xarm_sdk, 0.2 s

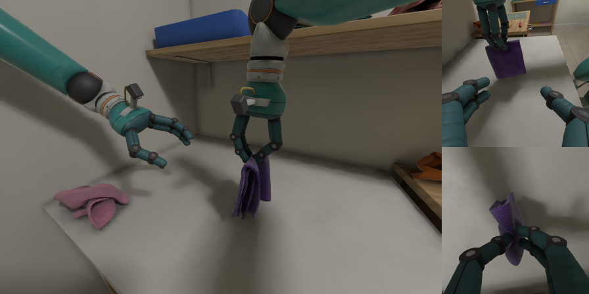R 477 102 926, 2 5 -100, 18 98 5, 5, tips 0 -12 145, 12 9 147, -12 12 147. L 417 266 934, 16 -84 -52, -98 -8 -17, 79, tips 0 49 145, 12 -48 147, -12 -48 146. Base. Head 26 24. Camera 191 40 1072, 82 40 -41, 43 -90 0
right.set_servo_cartesian([476.8, 102.2, 926.2, 177.1, 0.9, 169.6])
right.set_gripper_position(35)
right.move_thumb(0.0, -11.9, 145.1)
right.move_index(11.5, 9.2, 146.8)
right.move_middle(-11.5, 11.7, 147.3)
left.set_servo_cartesian([417.0, 265.9, 934.1, -162.4, -56.8, -100.2])
left.set_gripper_position(534)
left.move_thumb(0.0, 48.6, 145.3)
left.move_index(11.5, -47.7, 146.6)
left.move_middle(-11.5, -47.8, 146.3)
base.move(0.0, 0.0, 0.0)
head.move(25.8, 24.1)

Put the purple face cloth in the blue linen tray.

right.set_servo_cartesian([476.2, 100.9, 939.2, 176.6, -0.1, 163.1])
right.set_gripper_position(0)
right.move_thumb(0.0, -4.4, 142.3)
right.move_index(11.5, 3.1, 144.4)
right.move_middle(-11.5, 3.5, 144.0)
left.set_servo_cartesian([417.5, 264.9, 939.3, -162.8, -58.2, -99.3])
left.set_gripper_position(537)
left.move_thumb(0.0, 48.8, 145.2)
left.move_index(11.5, -48.0, 146.6)
left.move_middle(-11.5, -48.2, 146.3)
